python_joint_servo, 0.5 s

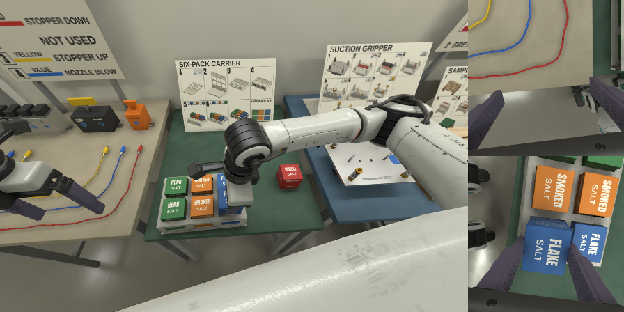R joints 72 31 -85 126 -113 91 12, 344 -64 120, 12 9 -99, 98 -17 10, 61. L joints 82 71 -82 118 -92 92 -143, 389 325 173, 0 0 -100, -16 -99 0, 128. Torso joints 394. Base. Head -15 52. Camera 143 -20 576, 60 -16 -79, -26 -97 0
right.servo_j([1.250, 0.550, -1.485, 2.200, -1.964, 1.581, 0.215])
right.gripper.move(0.061)
left.servo_j([1.430, 1.239, -1.434, 2.055, -1.609, 1.600, -2.489])
left.gripper.move(0.128)
torso.move(0.394)
base.move(0.000, 0.000, 0.000)
head.move(-0.262, 0.907)

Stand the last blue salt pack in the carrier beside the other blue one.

right.servo_j([1.238, 0.518, -1.504, 2.135, -1.943, 1.590, 0.189])
right.gripper.move(0.051)
left.servo_j([1.430, 1.239, -1.434, 2.056, -1.610, 1.600, -2.488])
